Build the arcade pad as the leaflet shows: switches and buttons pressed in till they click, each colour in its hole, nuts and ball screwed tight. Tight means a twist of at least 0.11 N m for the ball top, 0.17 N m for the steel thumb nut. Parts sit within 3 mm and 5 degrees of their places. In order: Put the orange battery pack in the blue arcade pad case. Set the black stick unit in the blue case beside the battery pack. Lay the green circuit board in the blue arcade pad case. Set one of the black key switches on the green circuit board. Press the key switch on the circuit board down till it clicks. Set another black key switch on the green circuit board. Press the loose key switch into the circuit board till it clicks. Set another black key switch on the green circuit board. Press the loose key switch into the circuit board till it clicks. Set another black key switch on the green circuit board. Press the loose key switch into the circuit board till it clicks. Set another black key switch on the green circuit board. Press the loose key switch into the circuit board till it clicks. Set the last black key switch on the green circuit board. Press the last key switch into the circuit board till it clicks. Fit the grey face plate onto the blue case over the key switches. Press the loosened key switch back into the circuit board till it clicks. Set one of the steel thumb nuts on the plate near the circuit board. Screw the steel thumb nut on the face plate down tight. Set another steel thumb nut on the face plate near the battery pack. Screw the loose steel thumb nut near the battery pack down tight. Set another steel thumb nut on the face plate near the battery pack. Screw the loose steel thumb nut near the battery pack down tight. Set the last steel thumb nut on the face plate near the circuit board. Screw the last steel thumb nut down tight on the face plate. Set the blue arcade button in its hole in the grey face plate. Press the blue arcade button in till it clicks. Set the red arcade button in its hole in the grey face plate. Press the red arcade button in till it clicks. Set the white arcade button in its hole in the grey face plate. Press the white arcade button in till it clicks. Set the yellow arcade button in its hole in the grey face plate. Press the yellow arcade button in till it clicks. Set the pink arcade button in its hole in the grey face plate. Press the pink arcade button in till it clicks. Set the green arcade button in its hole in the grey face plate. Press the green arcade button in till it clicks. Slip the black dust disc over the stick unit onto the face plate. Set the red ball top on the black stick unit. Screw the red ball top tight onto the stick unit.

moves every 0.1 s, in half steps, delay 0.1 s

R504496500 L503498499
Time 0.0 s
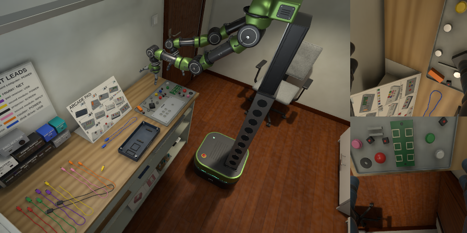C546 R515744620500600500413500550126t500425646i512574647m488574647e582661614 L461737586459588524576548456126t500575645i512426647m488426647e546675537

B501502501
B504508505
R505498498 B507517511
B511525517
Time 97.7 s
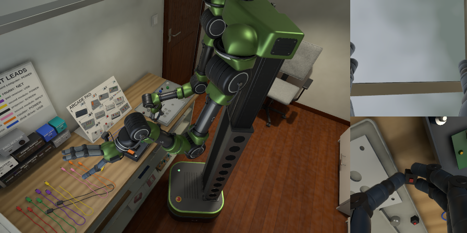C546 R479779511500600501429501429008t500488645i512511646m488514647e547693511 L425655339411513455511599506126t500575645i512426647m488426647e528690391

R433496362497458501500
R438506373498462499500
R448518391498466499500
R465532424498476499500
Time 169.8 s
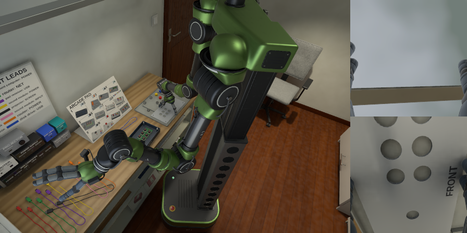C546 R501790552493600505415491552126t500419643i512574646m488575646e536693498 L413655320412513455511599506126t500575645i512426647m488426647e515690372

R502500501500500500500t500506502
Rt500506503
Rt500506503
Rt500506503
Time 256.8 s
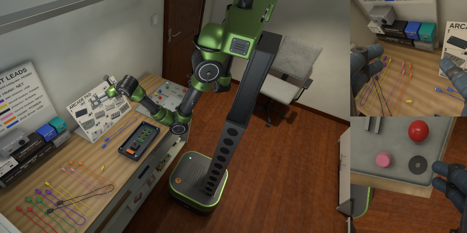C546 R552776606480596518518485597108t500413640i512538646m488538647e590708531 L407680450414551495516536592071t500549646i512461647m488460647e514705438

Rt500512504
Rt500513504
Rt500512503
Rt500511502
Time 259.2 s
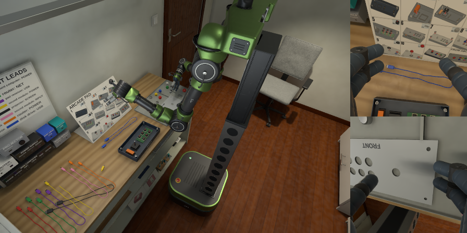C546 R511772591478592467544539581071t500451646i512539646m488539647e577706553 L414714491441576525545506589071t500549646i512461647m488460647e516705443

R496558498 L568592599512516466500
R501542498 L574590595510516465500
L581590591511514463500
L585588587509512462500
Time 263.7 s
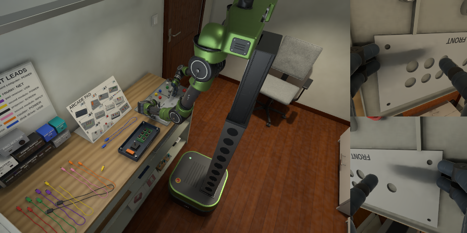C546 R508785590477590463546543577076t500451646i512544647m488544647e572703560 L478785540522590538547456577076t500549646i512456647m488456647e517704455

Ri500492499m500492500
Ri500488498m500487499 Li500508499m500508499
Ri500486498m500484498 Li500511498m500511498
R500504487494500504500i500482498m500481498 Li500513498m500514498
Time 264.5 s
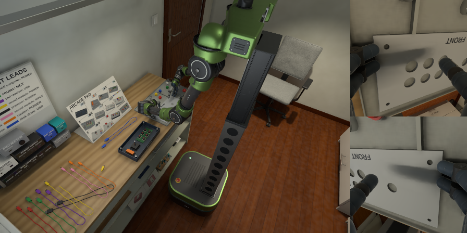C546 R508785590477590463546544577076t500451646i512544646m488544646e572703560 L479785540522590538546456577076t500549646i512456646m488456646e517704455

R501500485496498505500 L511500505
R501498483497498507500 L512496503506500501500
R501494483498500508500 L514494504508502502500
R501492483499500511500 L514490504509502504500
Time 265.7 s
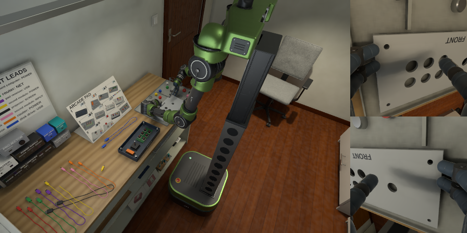C546 R510782589468589468542544580076t500451646i512544646m488544646e577705554 L480782539514589543551456574076t500549646i512456646m488456646e524706450

R498500486
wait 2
R501494485498500508500 L509492504507500503500
R501490483501500512500 L512488503510500507500
R501484483503500517500 L512482503513502510500
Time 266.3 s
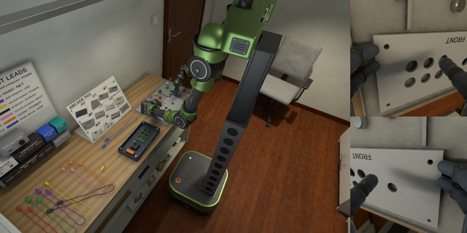C546 R510782589467589468541544580076t500451646i512544646m488544646e578706553 L480782539512589544551456574076t500549646i512456646m488456646e524706449

R501482483505498518500 L512482503515502511500
R496484489503498517500 L506482510515502511500
R491488496504498515500 L501484516513502510500
R483492503501498512500 L493488523510502507500
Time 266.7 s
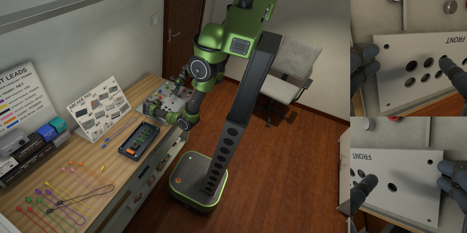C546 R510779588461588472538543582076t500451646i512544646m488544646e580706549 L481780538506588548555457572076t500549646i512456646m488456646e528707446

R476494509499498511500 L485490531509502504500
R469496514 L478494536
R465496519 L475496539
R463498522 L473496543
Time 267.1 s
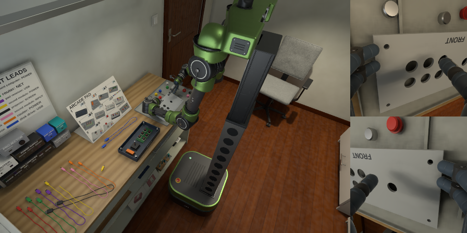C546 R507778592457587474536543583076t500451646i512544646m488544646e579706551 L477779542503587550556457571076t500549646i512456646m488456646e527707447

R461498521 L473496543
R461500521 L472496544
R461498521 L473496543
R465500519 L475496539
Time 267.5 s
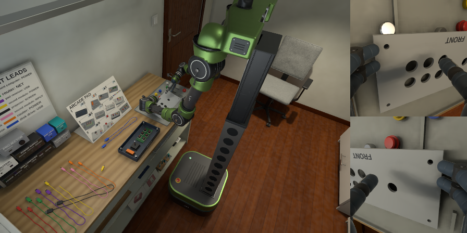C546 R501778597457586474536543583076t500451646i512544646m488544646e575704558 L472778547503587550556457571076t500549646i512455646m488456646e521705453

R468498516 L478496536
R473498510 L483498532
R478498505 L489498528
R482500500 L494496522
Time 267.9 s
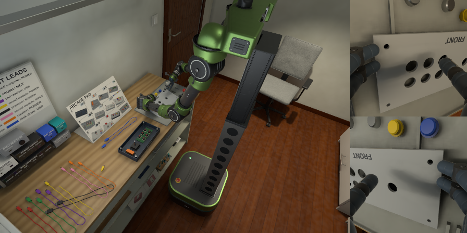C546 R497778601457586474536543583076t500451646i512544646m488544646e570702564 L467778551503587550556457571076t500549646i512456646m488456646e515703458

L499496515
hold
hold
hold
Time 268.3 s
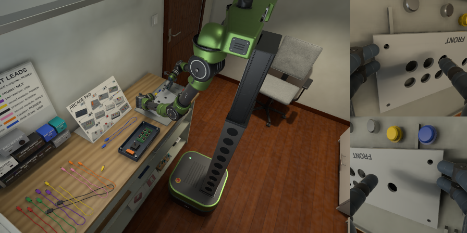C546 R495778603457586474536543583076t500451646i512544646m488544646e569701566 L465778553503587550556457571076t500549646i512456646m488456646e513702460

hold
R494500488496500500500 L506500510504502497500
R494504488494500499500 L505502509503502495500
R492504489493498497500 L504502511501502494500
R493506488493498497500 L505504509500502491500
R493504488493498497500 L505502509
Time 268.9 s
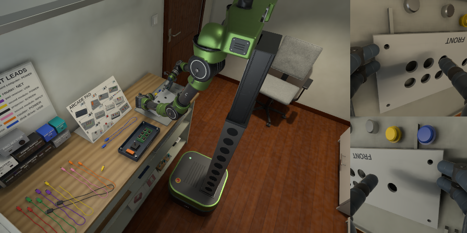C546 R495779603458587473537543582076t500451646i512544646m488544646e568700567 L465779553504587549556457571076t500549646i512456646m488456646e512701461

R494504488 L505502509502502492500
R495502487
hold
L508498506
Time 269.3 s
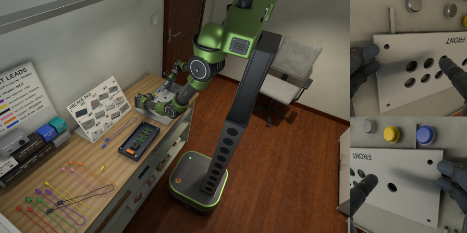C546 R495779604460588472538543582075t500451646i512543646m488544646e567699569 L465780554506588548554457572076t500549646i512456646m488456646e510700463

hold
R495502487495498502500
hold
hold
hold
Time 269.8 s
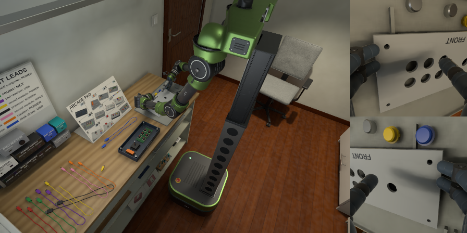C546 R495779604461588472538543582075t500451646i512543646m488543646e566699569 L465780554506588548554457572076t500549646i512456646m488456646e510700463

R499502488 L506498505
R500502491 L505500503
R501502494 L503500499
R503502495 L502500496
R505502498 L501498494
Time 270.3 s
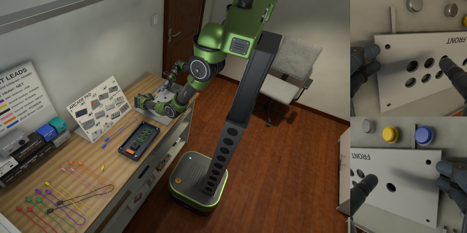C546 R495779604461588472538543582073t500451646i512541646m488541646e566699570 L464780553506588548554457572074t500549646i512457646m488457646e510700463

R506502501 L500498491
R507500503 L498498490i500501501m500501501
R508498506i500503501m500502501 L497496488i500499502m500499502
R509496509i500507502m500507501 L494496484i500497502m500498503
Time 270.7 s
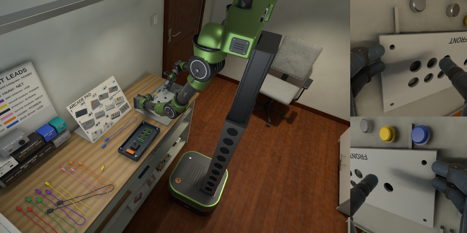C546 R496780605460587471538544581067t500451646i512535646m488535646e566698571 L464780552507587548554456571069t500549646i512462646m488462646e509701462

R509492513i500510502m500513501 L492492483m500498502
R510484511i500503500m500505500 L492486483i500500499m500499500
R509476509m500499500 L494478484i500501499m500501499
R508466506i500498500 L495468487m500501498
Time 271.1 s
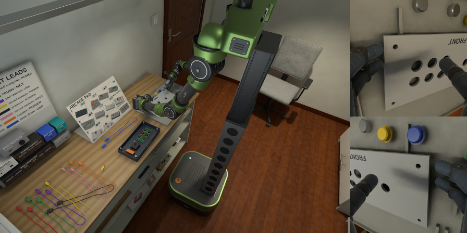C546 R497779607460587470537545581074t500451646i512542647m488543647e566697573 L463779550508587549554455571072t500549646i512460648m488459648e509701461

R506458505i500499500m500497500 L496458489
R505454503 L496452494
R502454501 L500454496
R503466499 L502468496
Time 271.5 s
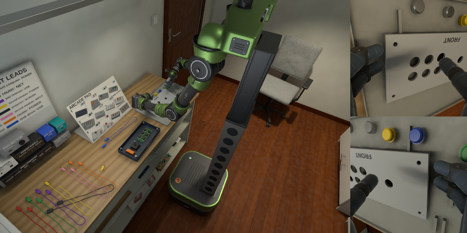C546 R498774608460587470537545581072t500451646i512540647m488540647e567699571 L462773549508587549554455571071t500549646i512460647m488461646e512702458

hold
L501492498
hold
hold
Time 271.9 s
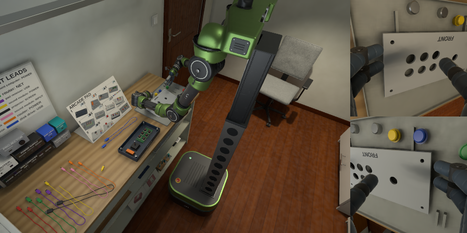C546 R498770609460587470537545581072t500451646i512540647m488540647e568699570 L462770548508587549554455571071t500549646i512460647m488460646e513703457

hold
R501488498e499490502 L501488498e497490501
R501472498e499474502 L501472498e497474501
R501452498e500458500 L501452498e499458502
R502438496e501448498 L502438496e500448500
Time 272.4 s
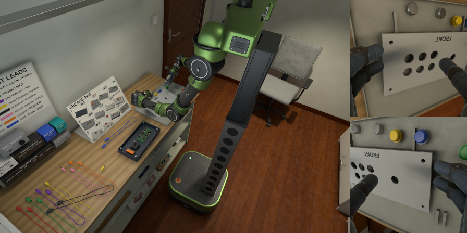C546 R498767609460587470537545581072t500451646i512540647m488540647e569698570 L462767549508587549554455571071t500549646i512460647m488460646e513702457

R502432496e501444498 L502432496e500444500
R502436496e500442500 L502436496e500442500
R499448497e496440505 L501450498e496440505
R499468497e495452506 L501470498e493454506
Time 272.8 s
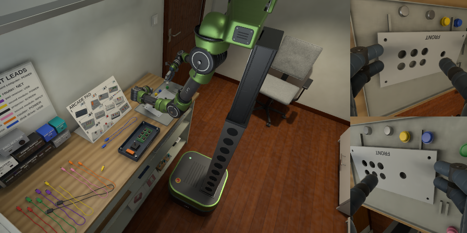C546 R498757609460587470537545581072t500451646i512540647m488540647e569690569 L462757548508587549554455571071t500549646i512460647m488460646e513693457

hold
hold
hold
hold
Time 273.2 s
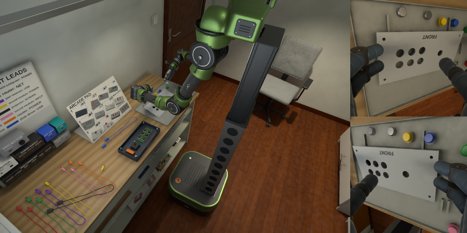C546 R498755609460587470537545581072t500451646i512540647m488540647e568685570 L462755549508587549554455571071t500549646i512460647m488460646e513688458

hold
R520502505507490499500t500499500i500509500m500508500 L488480497501502507500i500492500m500492500
R541510513517480497500t500496500i500512500m500512500 L476460495502504514500t500509500i500483500m500483500
R572520525537462497500 L455430492503506526500t500517500i500476500m500476500
R599528534556450498500i500506499 L442408488503508535500t500524500i500473500m500473500
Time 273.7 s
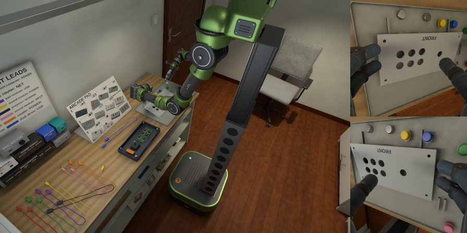C546 R500755609462588471534543584079t500450646i512546647m488546647e569685570 L460753548506587550556456570079t500550646i512454647m488454647e513688457

R621536539571438500500 L432388481502508543500t500516500i500484500m500484500
R634540544577434501500 L428376475502508547500t500510499i500489499m500489499
R641540544569430499500 L430368467501506549500
R641542547555428495500 L432366461499504548500
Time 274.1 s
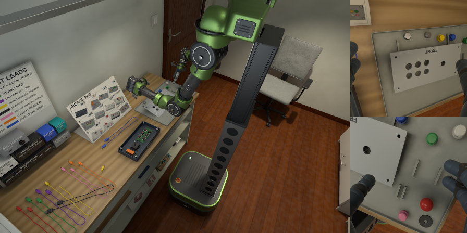C546 R517761616466594491507511599087t500447646i512552646m488552647e574688564 L450737546490586551567468567126t500573646i512428647m488429647e514688455

R637540547543430494500 L436364454497502549500t500501500
R627540545533434496500 L442364450497500549500t500501500
R604532538528446498500 L449364445495496548500
R580524527524460500500 L457364437496494547500
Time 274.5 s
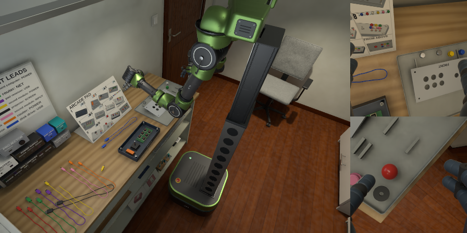C546 R538768624467594505470484594087t500447646i512552646m488552647e580690560 L439716540468580550574488566126t500575645i512425647m488426646e514689453

R549514514517476501500 L462364431494492546500
R526506506 L469364426495490544500
L474366419493488543500
L481370418494486541500
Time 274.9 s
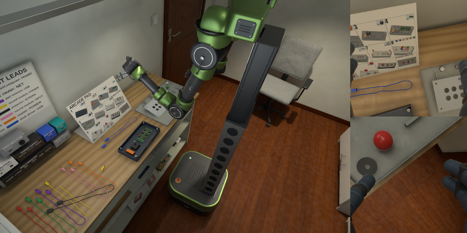C546 R548771628465593508454475586087t500447646i512552646m488552647e582690559 L432697531450573547573506568126t500575645i512425647m488426646e515690451

L489378420493486539500
L497388423494486537500
L500408434495488529500
L503430446496490522500
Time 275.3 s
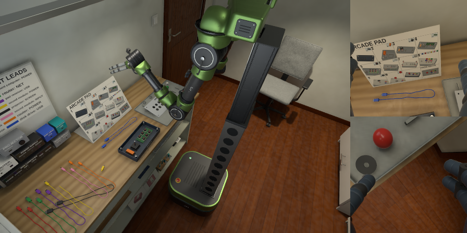C546 R548771629465593509454475585087t500447646i512552646m488552647e582690559 L429675517430559540564526573126t500575645i512425647m488426646e516690450

L503456466
L502476481
hold
L500496496499498502500
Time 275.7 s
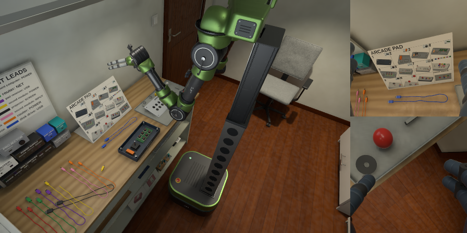C546 R548771628465593509454475585087t500447646i512552646m488552647e582690559 L429665511423553536558533575126t500575645i512425647m488426646e517690449

hold
hold
hold
hold
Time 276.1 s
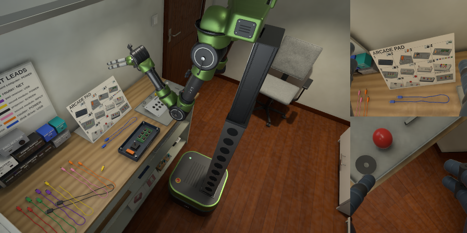C546 R548771629465593509454475585087t500447646i512552646m488552647e582690559 L429665511423553535557534575126t500575645i512425647m488426646e517690449

hold
B500501503
B499504513
B498508528
B497513543
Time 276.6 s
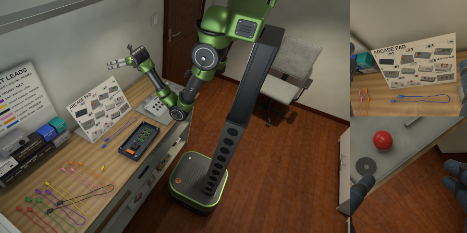C546 R546771628465593508452475584087t500447646i512552646m488552647e581690558 L428665508422553534556534576126t500575645i512426647m488426646e517690448

B496516555
B495519565
B495520572
B495521575
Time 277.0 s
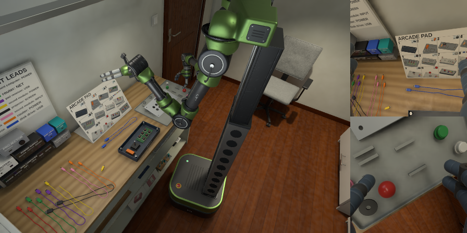C546 R522771614464593503440475576087t500447646i512552646m488552647e567690550 L424665478418553521544534583126t500575645i512425647m488426646e521690432

B494521574
B494520571
L504498500 B495518564
B496516555
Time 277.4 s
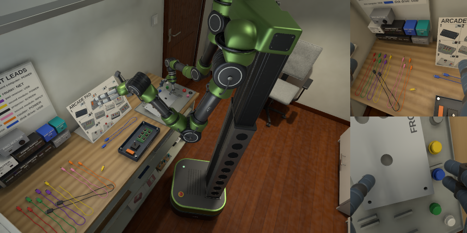C546 R493771590465593496425475561087t500447646i512552646m488552647e550690537 L426665436415553504525534591126t500575645i512425647m488426646e531690411

B497512542
B498508528
R501500503 B499503513
hold
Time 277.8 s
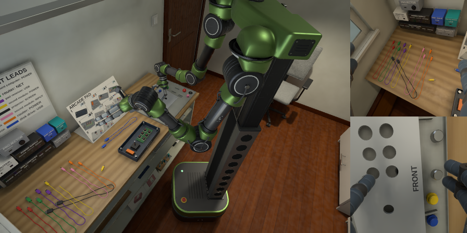C546 R478771572465593491418474551087t500447646i512552646m488552647e542690528 L432665410415553493513534593126t500575645i512425647m488426646e538690400

hold
hold
hold
hold
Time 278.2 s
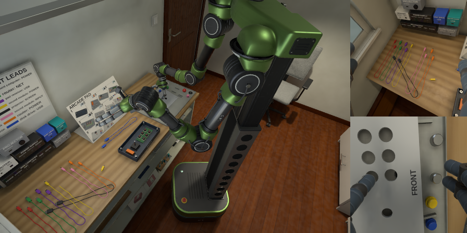C546 R478771572465593491418475551087t500447646i512552646m488552647e541690527 L432665411415553492512534593126t500575645i512425647m488426646e539690400

R508516497
R511536501499502497500
R514556504497502496500
R513564506497502496500
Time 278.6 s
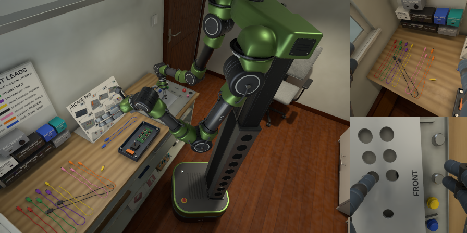C546 R478773571466593491418475551087t500447646i512552646m488552647e541690528 L432665410415553492512534593126t500575645i512425647m488426646e539690400

R511560505
R505550504
R501538503501500498500
R497530501
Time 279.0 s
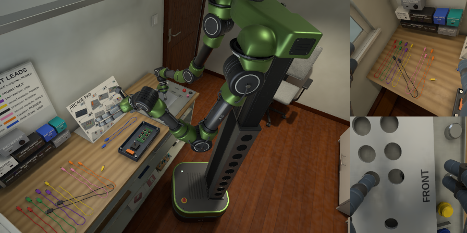C546 R480783573467594489418477552087t500447646i512552646m488552647e538688532 L432665410415553492512534593126t500575645i512425647m488426646e539690400

R500520500
R500510500
hold
hold
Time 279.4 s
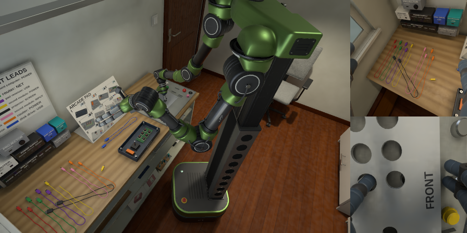C546 R479787573468594490418477552087t500447646i512552646m488552647e535687534 L432665410415553492512534593126t500575645i512425647m488426646e539690400

hold
hold
R501502498
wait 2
Rt500499499
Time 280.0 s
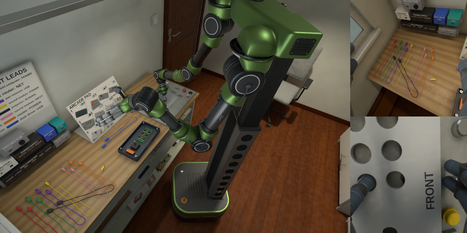C546 R479787573468594490417478552087t500448646i512552646m488552647e535687535 L432665410415553492512534593126t500575645i512425647m488426646e539690400

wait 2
Rt500498500
Rt500505500i500495500m500497499
R500500500t500512501i500487501m500489500
Ri500488501m500489500
R499500502t500504500i500498500m500498500
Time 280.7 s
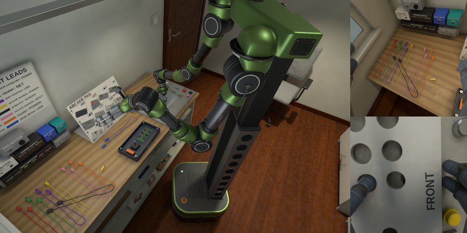C546 R479788573468594490417478552084t500449645i512550646m488550647e535687535 L432665410415553492512534593126t500575645i512425647m488426646e539690400

Rt500514499i500491499m500492499
Rt500525497i500483499m500484499
Rt500530495i500478498m500479498
hold
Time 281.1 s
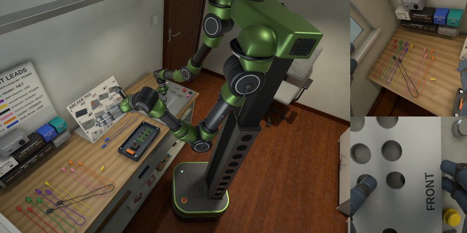C546 R479788573468594490417478552075t500454645i512546647m488546646e534687535 L432665410415553492512534593126t500575645i512425647m488426646e539690400

Rt500530494i500475496m500477497
Ri500474497
hold
hold
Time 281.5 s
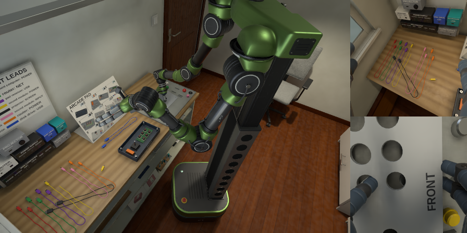C546 R479788573468594490418478552074t500455645i512546646m488545646e534687535 L432665410415553492512534593126t500575645i512425647m488426646e539690400

R501496498
R501494498
R501492498
R503488499
R503488499
R503488499
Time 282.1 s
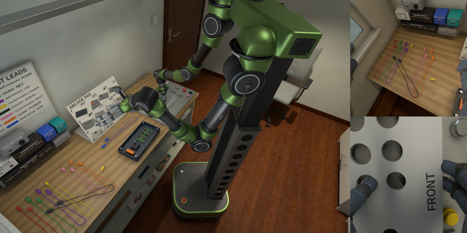C546 R479787573468594490418477552074t500455645i512546646m488545646e535687535 L432665410415553492512534593126t500575645i512425647m488426646e539690400

hold
hold
R504494497
hold
